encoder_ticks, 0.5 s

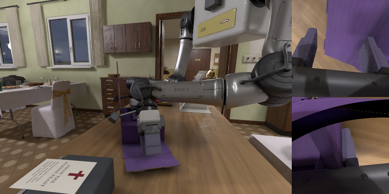R joints 6 4 -19 93 6 -97 28, 422 -148 26, 1 1 -100, -17 -99 -1, 9. L joints 27 18 -52 82 8 -103 33, 478 197 45, 8 48 -87, -14 -86 -49, 68. Torso joints 458. Base. Camera 614 524 262, -34 -92 -18, -94 35 0
2117,2093,1837,3106,2115,945,2371,9,2353,2258,1456,2986,2138,872,2423,68,458,0,0,2048

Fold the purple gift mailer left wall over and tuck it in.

2110,2095,1837,3086,2112,971,2370,8,2303,2389,1642,2984,2457,1064,2235,70,458,0,0,2048
